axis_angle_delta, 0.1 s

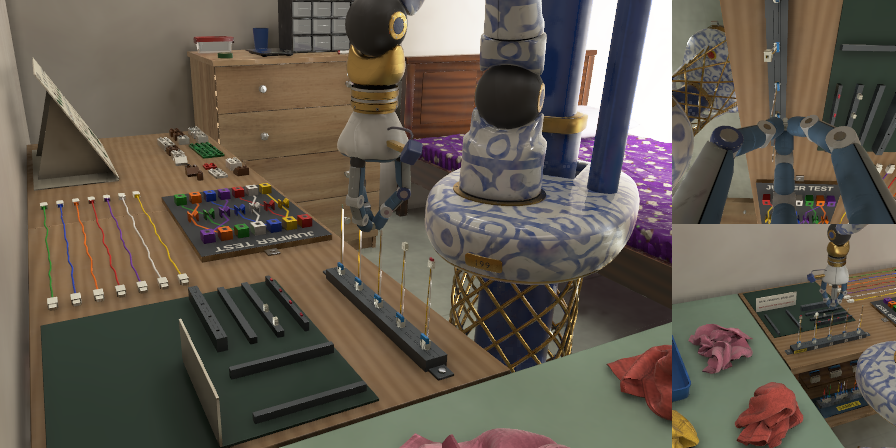R 402 -68 147, -2 0 -100, 48 -87 -1, 0, tips 0 -8 146, 9 6 147, -5 3 146. Camera 1073 298 430, -79 -50 -36, -54 84 1

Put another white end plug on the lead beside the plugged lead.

position: -0.3 0.2 0.0; rotation: -0.99 0.13 0.00 1.1; gripper: 0.0; thumb: 0.0 0.5 -0.2; index: -0.5 -0.5 -0.3; middle: 0.1 0.0 0.0
